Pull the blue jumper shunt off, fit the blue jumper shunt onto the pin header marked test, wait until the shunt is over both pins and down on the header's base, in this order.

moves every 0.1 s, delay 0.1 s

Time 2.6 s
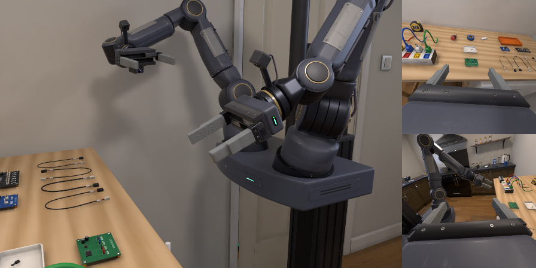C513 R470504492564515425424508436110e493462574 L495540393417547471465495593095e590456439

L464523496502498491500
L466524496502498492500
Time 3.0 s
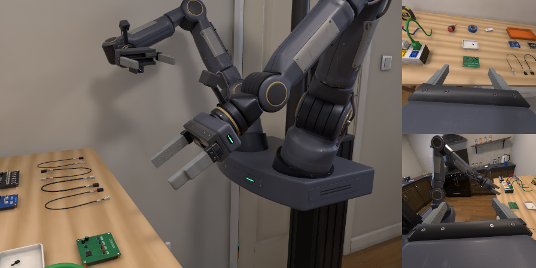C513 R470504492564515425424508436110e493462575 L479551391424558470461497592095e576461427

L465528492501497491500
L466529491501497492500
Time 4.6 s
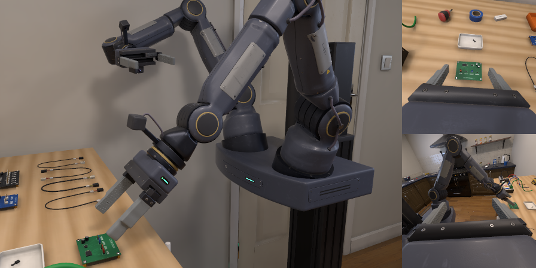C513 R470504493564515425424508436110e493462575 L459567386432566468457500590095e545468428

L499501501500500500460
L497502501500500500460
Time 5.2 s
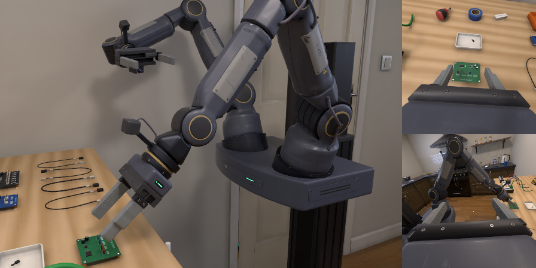C513 R470504493564515425424508436110e493462575 L456570387433566468457500590061e539470430

L499501500500500500460e495502502
L500500500500500500460e498501500
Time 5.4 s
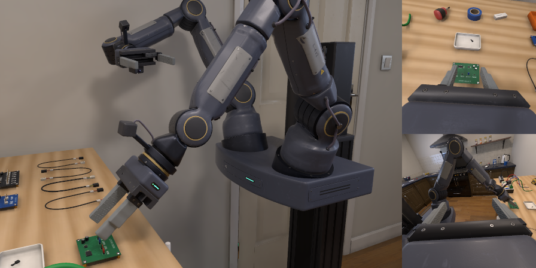C513 R470504493564515425424508436110e493462575 L455570387433566468457500590041e538470430

L501499501500500500467e499501500
L501499501e499501500
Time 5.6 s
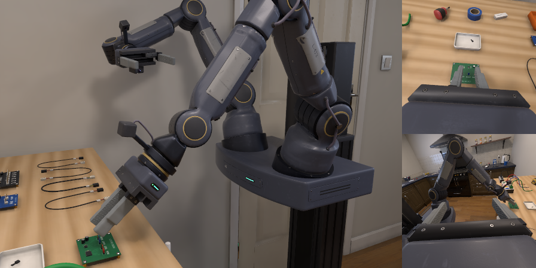C513 R470504493564515425424508436110e493462575 L455570387433567468457500590013e538470430

Le499501500
hold
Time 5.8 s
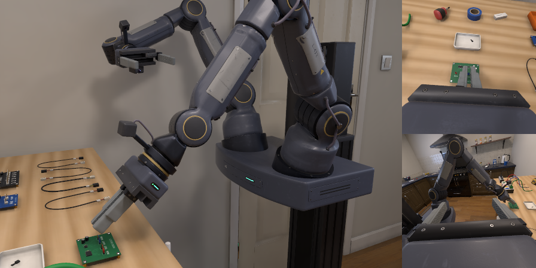C513 R470504493564515425424508436110e493462575 L455570387433566468457500590007e538470431

hold
L501501500
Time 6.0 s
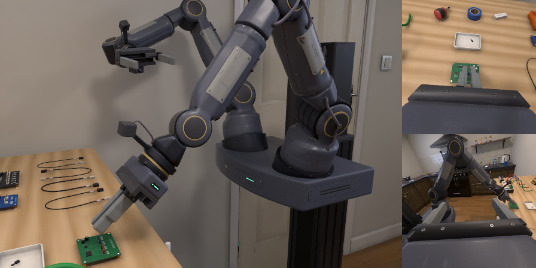C513 R470504493564515425424508436110e493462575 L455570387433566468457500590007e538470431

L500502500
L500504500
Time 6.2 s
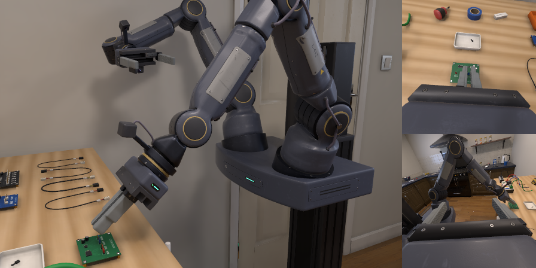C513 R470504493564515425424508436110e493462575 L455571387433567468457500590007e538471430

L500506501
L501505500
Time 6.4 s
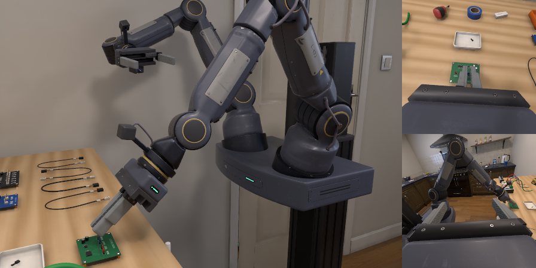C513 R470504493564515425424508436110e493462575 L455572387433567468457500590007e537471430

L500503500
L501502500e493502505
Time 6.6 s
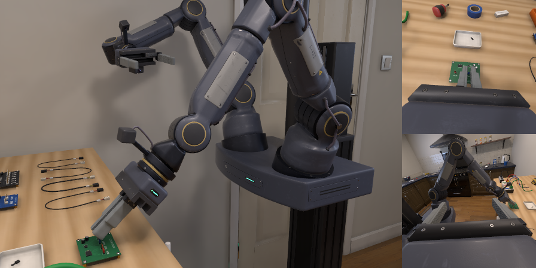C513 R470504493564515425424508436110e493462575 L455573387433566468457500590007e536472430

Le494501505
hold
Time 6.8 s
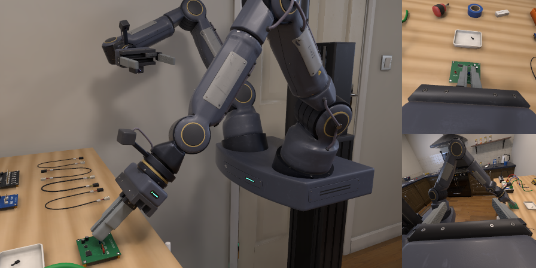C513 R470504493564515425424508436110e493462575 L455574387433567468457500590007e535472432

hold
L501499500500500500493
hold
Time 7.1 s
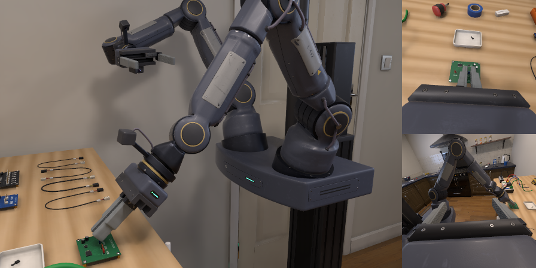C513 R470504493564515425424508436110e493462575 L455574387433567468457500590007e535472432

hold
hold
hold
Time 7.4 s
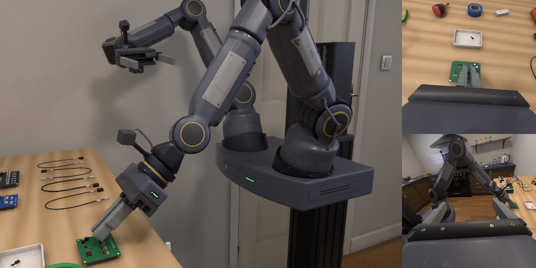C513 R470504493564515425424508436110e493462575 L455574387433567468457500590003e535472431

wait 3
L501498501
L502497501
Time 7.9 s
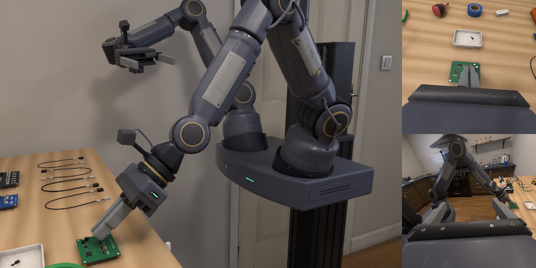C513 R470504493564515425424508436110e493462575 L455574387433567468457500590003e535472432

L502495501
L502495501
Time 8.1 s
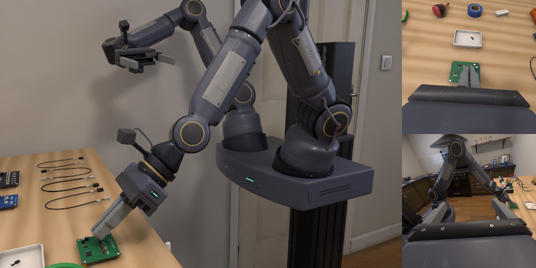C513 R470504492564515425424508436110e493462575 L455573387433567468457500590003e535472432

L502495501
L502496501e497498506
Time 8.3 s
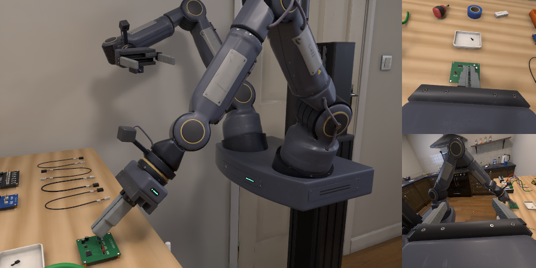C513 R470504493564515425424508436110e493462575 L455572387432566468457500590003e536471432

L501495501e497498507
L501494500e500498503
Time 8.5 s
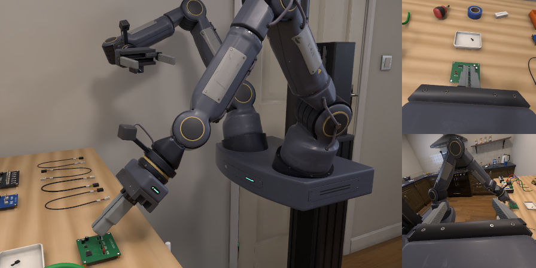C513 R470504493564515425424508436110e493462575 L455571387433567468457500590003e535470434

L502494497e504499498
L503496495e505500495
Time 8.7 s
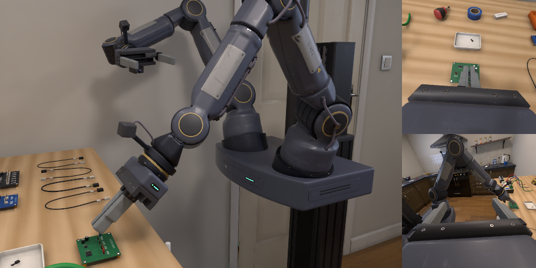C513 R470504493564515425424508436110e493462575 L456570387433567468457500590003e536470433

L504498493e506501492
L505499492e505502491
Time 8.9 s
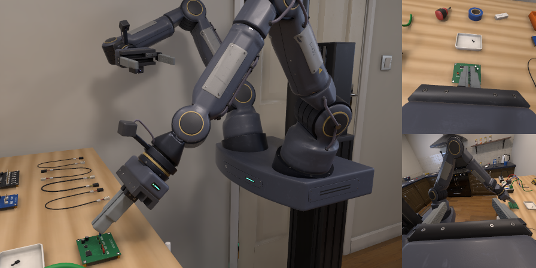C513 R470504493564515425424508436110e493462575 L456570385433567468457500590003e537470432

L504502494e502503493
L503503497e499503496
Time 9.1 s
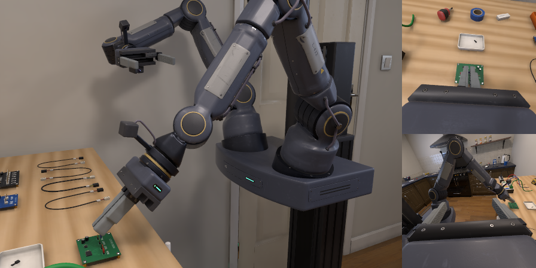C513 R470504493564515425424508436110e493462575 L457570384433567468457500590003e538470431

Le498502498
L501500500e499501499
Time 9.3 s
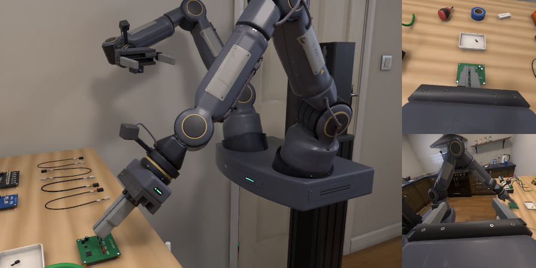C513 R470504493564515425424508436110e493462575 L457571383433567468457500590003e538471430

Le499501499
hold
L501500501
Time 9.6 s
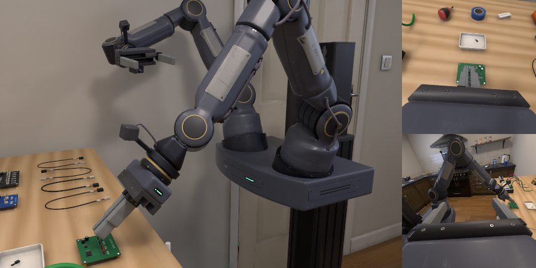C513 R470504493564515425424508436110e493462575 L457571383433567468457500590003e538471430

L501501501
L501501500
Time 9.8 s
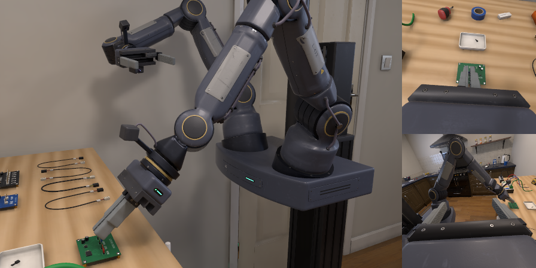C513 R470504493564515425424508436110e493462575 L457571383433567468457500590003e537471430

L501501500
L501502500
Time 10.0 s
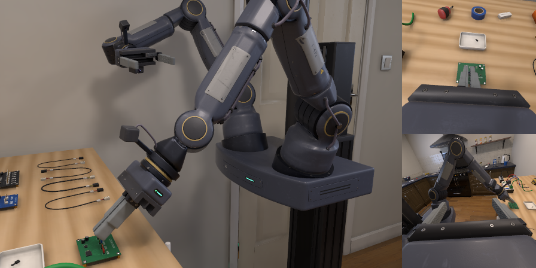C513 R470504493564515425424508436110e493462575 L457572383433567468457500590003e537471430

L501502501
hold
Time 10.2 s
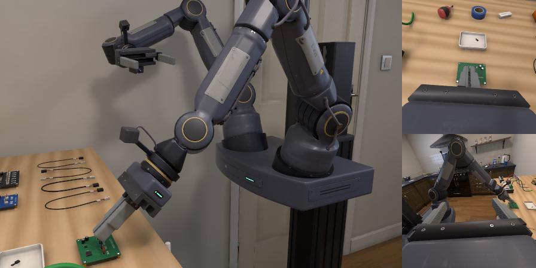C513 R470504493564515425424508436110e493462575 L457572383433567468457500590003e537471430

L500502501e498502500
Le497503499
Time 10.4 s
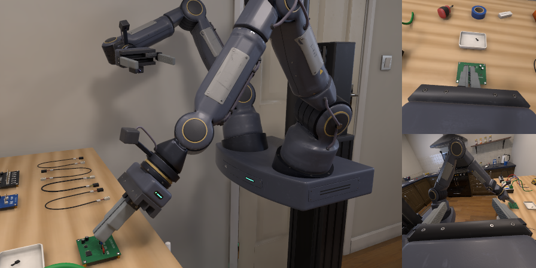C513 R470504493564515425424508436110e493462575 L457572383433567468457500590003e536472430

L501502500e497503499
L501503500e497503499
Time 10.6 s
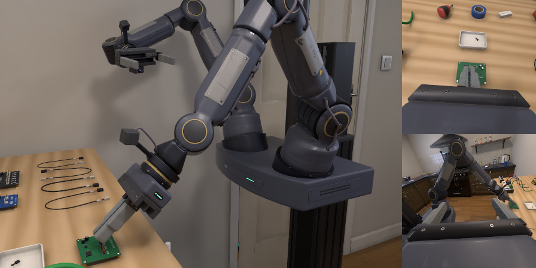C513 R470504493564515425424508436110e493462575 L457573383433567468457500590003e536472430

L501503500e497503499
L501503500e497502499
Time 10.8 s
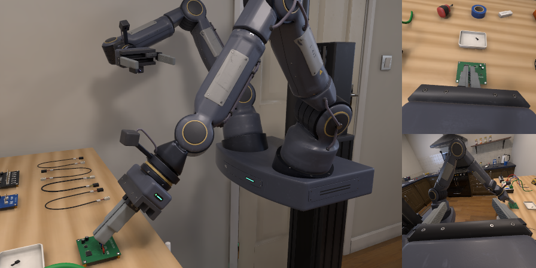C513 R470504493564515425424508436110e493462575 L457573383432566468457500590003e536472430

Le497502499
Le498502500
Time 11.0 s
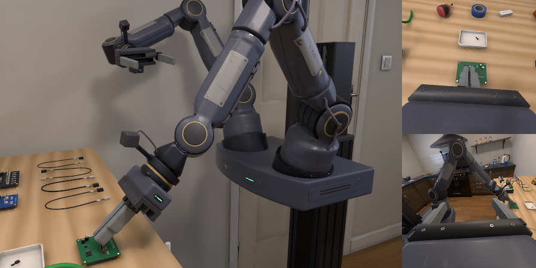C513 R470504493564515425424508436110e493462575 L457574383432566468457500590003e535472430

Le499502500
Le499501499
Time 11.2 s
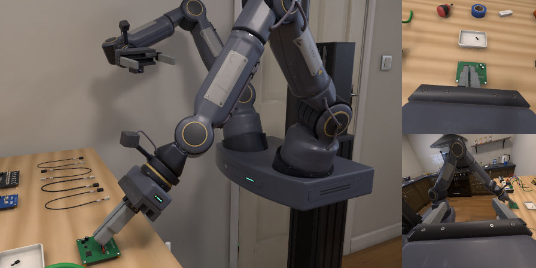C513 R470504493564515425424508436110e493462575 L457574383432566468457500590003e535472430

Le499501498
hold
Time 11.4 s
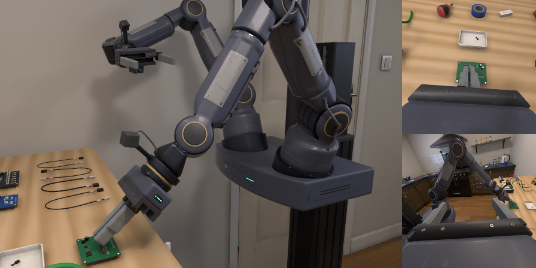C513 R470504493564515425424508436110e493462575 L457574383432566468457500590003e535472430

hold
L501500501500499500515
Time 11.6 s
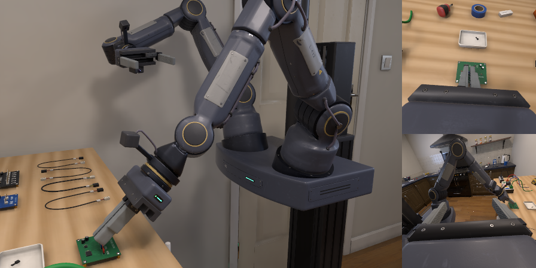C513 R470504493564515425424508436110e493462575 L457574383432566468457500590003e535472430

L501499501500499500505
hold
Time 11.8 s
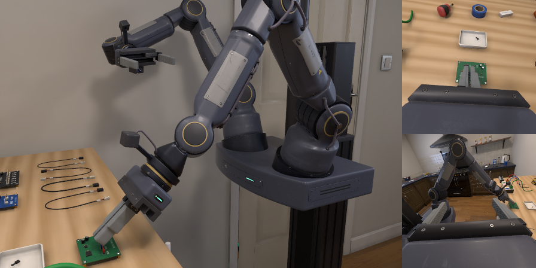C513 R470504492564515425424508436110e493462575 L457574383433566467456500590009e535472431

hold
L502498498
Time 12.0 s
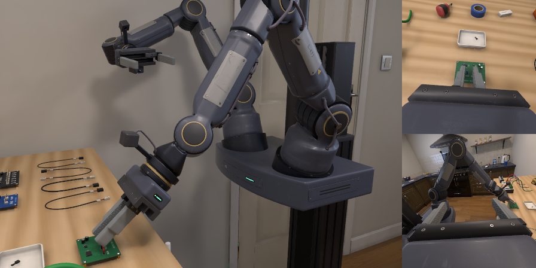C513 R470504493564515425424508436110e493462575 L457574384433566467456500590006e535472431

hold
hold
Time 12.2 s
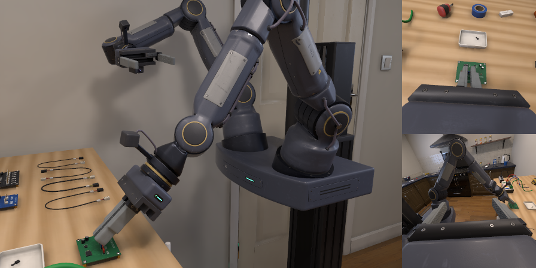C513 R470504493565515425424508436110e493462575 L457573383433566467456500590006e535472431

hold
L501495500
L501492500
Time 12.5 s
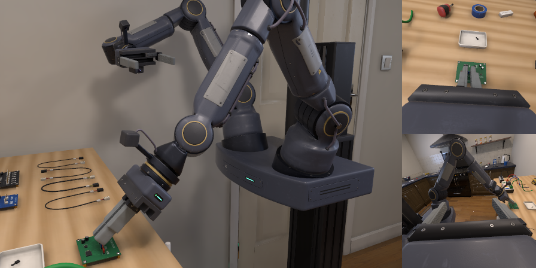C513 R470504493565515425424508436110e493462575 L457573383433566467456500590006e535472431

L501490500
L501491500
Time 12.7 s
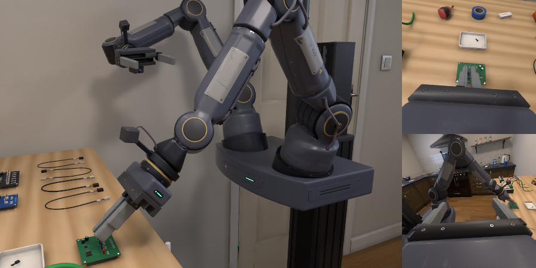C513 R470504493564515425424508436110e493462575 L457571383433566467456500590006e537471431

hold
hold
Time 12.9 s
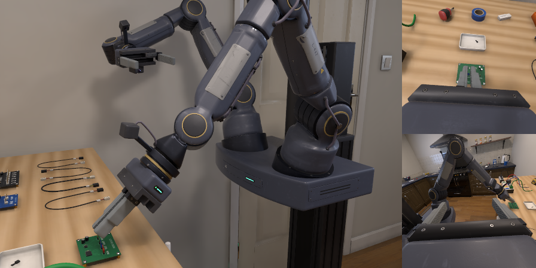C513 R470504493564515425424508436110e493462575 L457570383433566467456500590006e538470431

hold
L501499501
hold
L501499502
